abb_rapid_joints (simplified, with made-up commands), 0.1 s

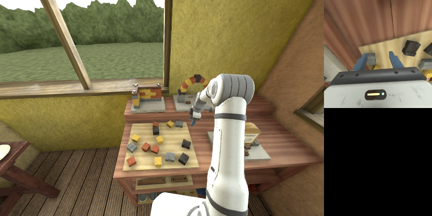R joints 1 38 95 11 46 -100, 640 17 124, 2 13 -99, -100 -2 -3, 65. Torso joints 531. Base. Head 8 39. Camera 9 161 753, 77 10 -63, 13 -99 0
MoveAbsJ [1.3,38.4,94.7,10.7,46.1,-99.6], v10, fine, tool0;
g_MoveTo 64.8;
Set_torso [531.0];
Set_base [0.0,0.0,0.0];
Set_head [7.7,39.4];

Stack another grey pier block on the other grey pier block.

MoveAbsJ [-1.0,42.8,88.6,19.5,48.6,-100.8], v400, fine, tool0;
Set_base [0.2,0.0,0.0];
